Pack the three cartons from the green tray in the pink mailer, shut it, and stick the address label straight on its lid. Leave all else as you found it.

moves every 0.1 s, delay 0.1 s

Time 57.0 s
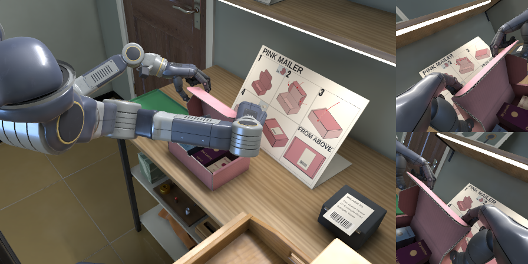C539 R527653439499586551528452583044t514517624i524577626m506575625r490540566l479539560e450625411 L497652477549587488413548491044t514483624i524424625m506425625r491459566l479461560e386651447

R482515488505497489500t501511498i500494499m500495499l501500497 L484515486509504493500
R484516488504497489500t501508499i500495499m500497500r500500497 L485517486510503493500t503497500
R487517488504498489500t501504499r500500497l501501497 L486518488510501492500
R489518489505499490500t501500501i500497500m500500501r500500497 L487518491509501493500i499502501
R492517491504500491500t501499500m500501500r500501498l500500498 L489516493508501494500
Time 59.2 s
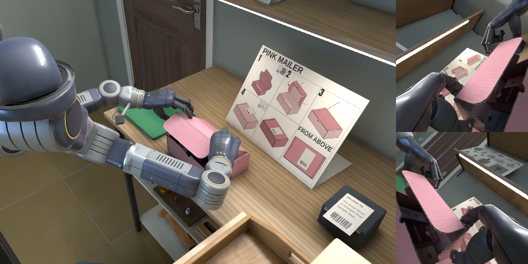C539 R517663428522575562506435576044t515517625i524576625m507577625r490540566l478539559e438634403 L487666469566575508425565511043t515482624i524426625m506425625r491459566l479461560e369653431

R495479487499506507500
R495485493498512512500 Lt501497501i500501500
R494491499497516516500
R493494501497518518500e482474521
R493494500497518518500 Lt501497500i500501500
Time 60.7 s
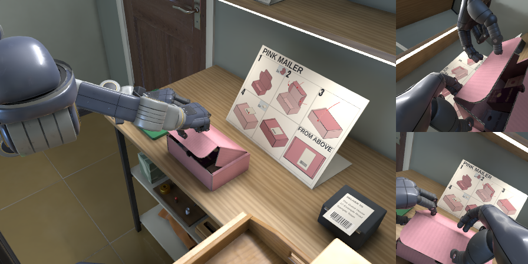C539 R494655444505595531576476561041t515519624i524575625m506575625r490540566l478539560e400593415 L487666470566575508425565511042t515481624i524424626m506425625r491459566l479461560e369653431

R500500499
hold
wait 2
R501499498
hold
R501500498
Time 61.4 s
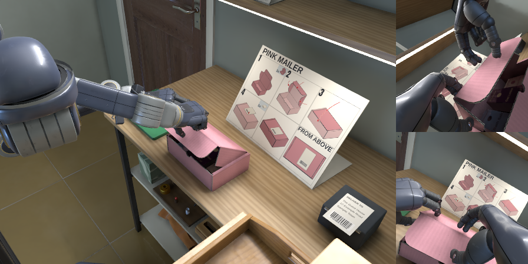C539 R494655444505595531576476561042t515519624i524575625m506575625r490540566l478539560e400593415 L487666470566575508425565511042t515481624i524425626m506425625r491459566l479461560e369653431

Lt501499500
hold
hold
R501503500 Li499502499
R503508501501501499500
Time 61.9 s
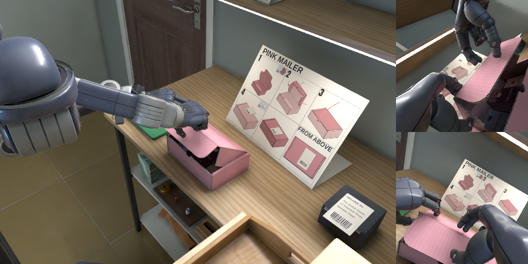C539 R494656444505595531576476561042t515519624i524575625m506575625r490540566l478539560e400594415 L487666469566575508425565511042t515481624i524425625m506425625r491459566l479461560e369653431

R502511500503501496500
R500512499506500492500 Li500501500
R500510499508500490500 Lt501499500
R500507498509500489500 Lt501500500i501499500m500499500
R500505498509500488500 L496494500t501501500i501498500m500498500
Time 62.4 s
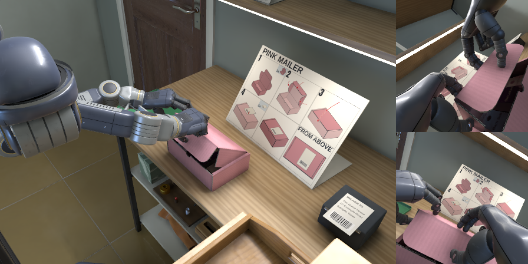C539 R495661445519589542571459557041t515519624i524575625m507575625r490540566l478539560e395610404 L487666469566575508425565511043t515483624i523425625m506424625r491459566l479461560e369653431

R500505499510500488500t500499500e490533463 L490487501t501499500i500499500m500501500
R500507500510500488500e494528466 L485482503501501500500t500499500i500508500m500507500
R500510500509500488500e498526468 L483479506502502501500t500497500i500500501m500501500
R501512500508500490500t499500500e501523473 L489483509504507503500t500489499i500503500m500503499r500500499l500500498
R502512501507500492500e504519480 L500490514507514506500t500495500i500505500m500505500r500500501l500501500
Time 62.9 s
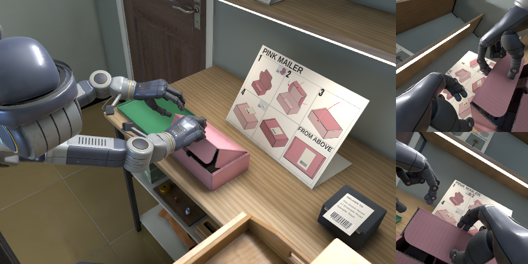C539 R496665445536575556560435547042t515518624i524575625m507575625r490540566l478539560e392625386 L480657472565576507424563517037t515479624i524427625m506427625r491459565l479460559e369653431

R502514501506500493500e505513488 L508495519510518508500t500496500i500505500m500504500
R500514499505500493500 L512498520512520510500t499497500i500504500m500504500l500500501
R498513498504500493500 L512498520512521510500t500495499r499500499
R498513497504500494500 L511497519512521510500t501488497i499506498m500505498r500500497l500499498
R497512496504500495500e505499510 L511497519512521510500t500498500i500502500m500501500r500500499l501500500
